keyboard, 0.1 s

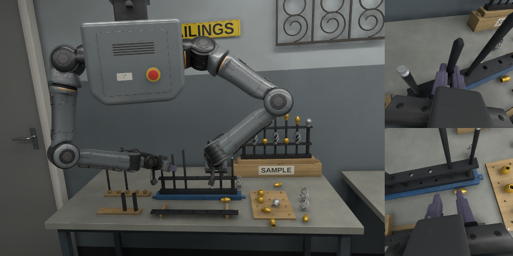R 82 531 1249, 9 70 71, 99 0 -12, 29. L -133 545 1389, 52 49 70, 80 0 -60, 11. Base. Camera 1468, -1 24 97, 100 6 0

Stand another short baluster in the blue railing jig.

R> z7 L> z11
